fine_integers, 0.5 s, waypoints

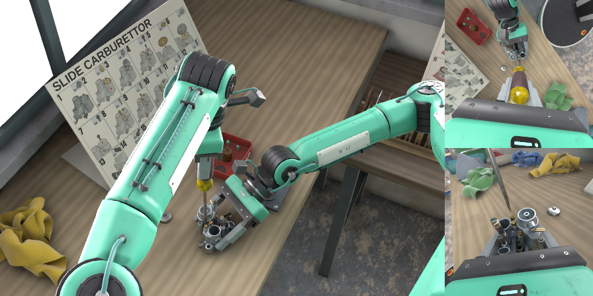R 560 -60 20, 28 84 -47, 95 -32 0, 75. L 562 -44 264, 5 5 -100, -74 67 0, 31. Base. Camera 139 433 1053, 40 -51 -76, -79 -61 -1
56044,-6002,2012,-18469,-13229,-11101,7496,56164,-4372,26415,-12436,28117,440,3073,0,0,0

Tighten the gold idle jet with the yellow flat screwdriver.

56074,-6032,2013,-18456,-13278,-11085,6518,56005,-4494,26015,-23952,19586,791,0,-6,18,2
